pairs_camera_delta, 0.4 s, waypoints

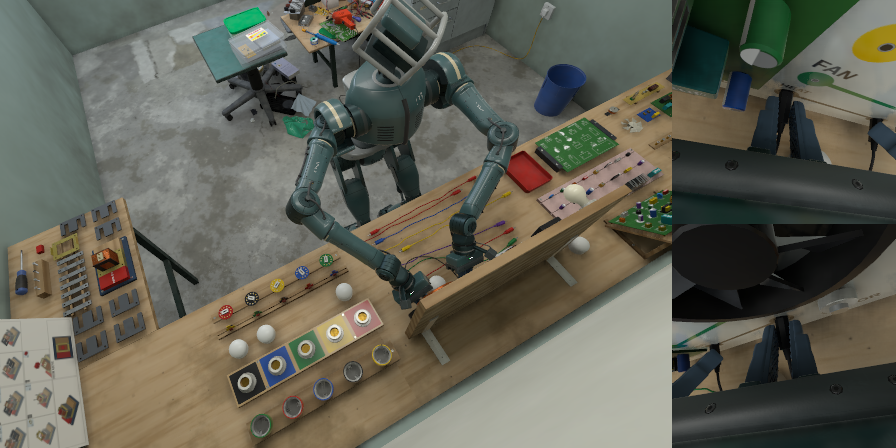R 292 257 1076, 68 63 37, -73 62 29, 13. L 411 195 1099, 18 92 34, -87 30 -38, 13. Base. Camera 1145, -8 -48 -88

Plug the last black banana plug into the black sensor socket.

R: position x=-1 y=-1 z=+1 rotation rx=+0.0 ry=+0.2 rz=+0.4 grip=+12 | L: position x=+0 y=+0 z=-1 rotation rx=-1.1 ry=+0.0 rz=-0.4 grip=+12 | base forward=+1 left=+0 turn_left=+0.0
